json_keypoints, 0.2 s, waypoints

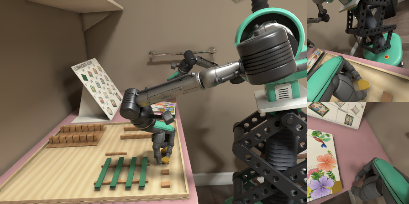R 466 -244 59, -1 -1 -100, 86 -51 0, 5, tips 15 32 125, 16 61 126, 6 44 74, -10 40 66, -22 39 60. L 349 399 23, 0 -3 -100, 39 92 -3, 16, tips 14 -18 125, 16 -54 125, 6 -44 70, -10 -40 62, -21 -39 56. Base. Camera 150 1081 385, 31 -92 -26, -95 -30 -7
{"right": {"points": [466.5, -242.7, 178.6, 455.0, -237.4, 58.6, 476.6, -250.1, 58.6], "thumb": [15.3, 32.3, 125.0], "index": [15.8, 60.9, 125.6], "middle": [6.2, 43.7, 74.1], "ring": [-9.9, 40.0, 66.1], "little": [-21.7, 38.7, 59.9]}, "left": {"points": [349.4, 402.8, 142.7, 356.2, 415.3, 22.2, 342.4, 382.5, 23.3], "thumb": [14.3, -18.2, 124.5], "index": [16.3, -53.7, 125.2], "middle": [5.9, -43.9, 70.1], "ring": [-9.7, -40.1, 62.1], "little": [-21.0, -39.5, 56.2]}, "base": [0.0, 0.0, 0.000]}

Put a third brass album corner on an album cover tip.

{"right": {"points": [466.4, -242.9, 178.5, 454.8, -237.4, 58.6, 476.8, -250.4, 58.5], "thumb": [15.1, 32.3, 125.0], "index": [15.0, 60.6, 125.5], "middle": [6.1, 43.7, 73.8], "little": [-21.5, 38.7, 59.9]}, "left": {"points": [349.3, 402.4, 142.6, 353.1, 407.9, 22.3, 345.1, 388.9, 23.0], "thumb": [17.5, -48.5, 116.6], "index": [21.3, -28.7, 113.2], "middle": [5.9, -43.9, 66.5], "ring": [-9.7, -40.1, 58.6], "little": [-20.1, -40.5, 53.8]}}
